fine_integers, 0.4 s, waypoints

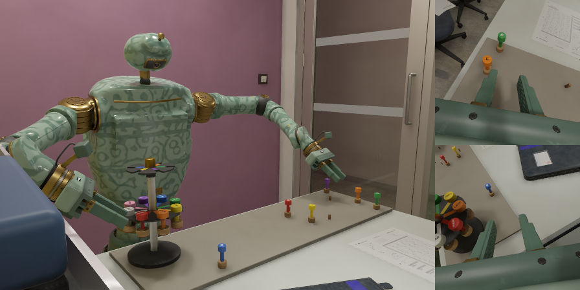R 657 -316 192, 27 76 -60, 94 -34 0, 36. L 551 536 106, 79 13 -60, 16 -99 -1, 33. Base. Camera 1327 -560 458, -80 58 -18, 59 81 -1
65723,-31630,19171,-19811,-13924,-9895,3643,55121,53566,10577,-27342,-2219,-13627,3261,0,0,0

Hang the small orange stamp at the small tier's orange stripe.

65763,-31637,19147,-19811,-13979,-9925,3643,55584,57638,10112,-26805,-3543,-13530,3261,6,-7,2
